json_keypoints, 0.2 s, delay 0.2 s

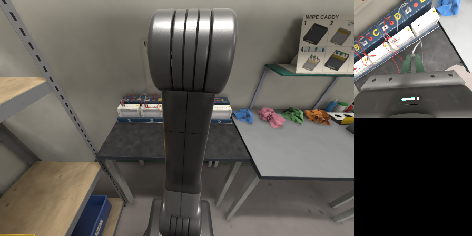R 557 -125 296, 42 -12 -90, -42 -90 -8, 11. Base. Head 3 38. Camera -83 4 623, 79 4 -62, 5 -100 0
{"arm": {"points": [506.4, -110.5, 404.0, 563.8, -111.6, 297.5, 550.7, -139.3, 295.2]}, "base": [0.0, 0.0, 0.000], "head": [0.052, 0.662]}

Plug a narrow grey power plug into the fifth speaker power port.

{"arm": {"points": [561.2, -167.1, 345.7, 625.9, -163.8, 244.1, 622.3, -183.6, 243.2]}, "base": [0.0, 0.1, 0.000]}
